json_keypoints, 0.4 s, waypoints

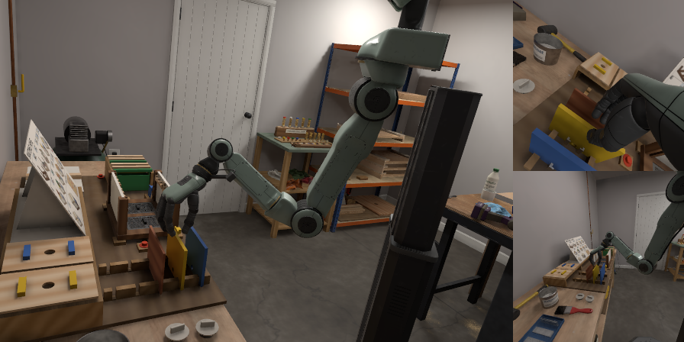R 519 235 170, -6 9 -99, 60 80 3, 22, tips 19 36 149, 27 76 150, 5 76 150, -16 78 146. Base. Camera 51 1105 679, 28 -92 -29, -93 -33 15
{"arm": {"points": [526.9, 224.3, 289.7, 506.8, 218.4, 169.7, 531.6, 251.7, 171.1], "thumb": [19.4, 35.7, 149.0], "index": [26.8, 76.4, 150.3], "middle": [5.0, 76.5, 150.1], "ring": [-15.8, 77.5, 145.6]}, "base": [0.0, 0.0, 0.000]}

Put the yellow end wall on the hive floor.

{"arm": {"points": [528.0, 222.7, 257.5, 507.9, 216.9, 137.5, 533.1, 250.1, 139.0], "thumb": [19.5, 35.8, 149.0], "middle": [5.0, 76.4, 150.1], "ring": [-15.9, 77.5, 145.6]}}
